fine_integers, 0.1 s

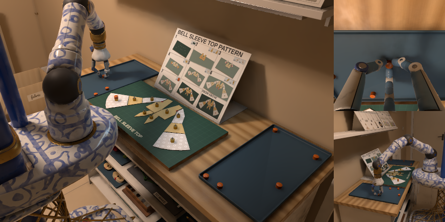R 431 450 19, 1 0 -100, 87 -50 1, 15, tips 0 -16 147, 13 7 147, -14 8 147. Base. Camera -207 -798 693, 54 63 -55, 76 -65 0
43144,44986,1910,27151,15677,140,1512,0,-1550,14679,1330,740,14706,-1384,795,14694,0,0,0

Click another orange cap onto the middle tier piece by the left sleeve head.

43141,44949,1692,27139,15668,115,12,0,-450,14079,-170,-60,13806,16,-5,13794,-1,-23,0
